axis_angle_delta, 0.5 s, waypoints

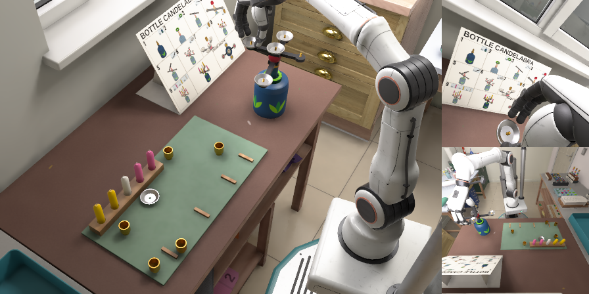R 553 -344 1051, 0 3 -100, 82 -58 -2, 47, tips 22 32 177, 33 100 178, 9 100 178, -14 57 89, -30 56 81. Camera 188 834 1934, 24 -62 -75, -93 -37 1

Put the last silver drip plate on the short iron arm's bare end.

position: -0.2 1.0 2.2; rotation: 0.00 0.01 -1.00 1.2; gripper: 4.7; thumb: 0.0 -0.1 0.0; index: 0.0 0.0 0.0; middle: 0.0 0.0 0.0; ring: 0.0 0.0 0.4; little: 0.0 0.0 0.3
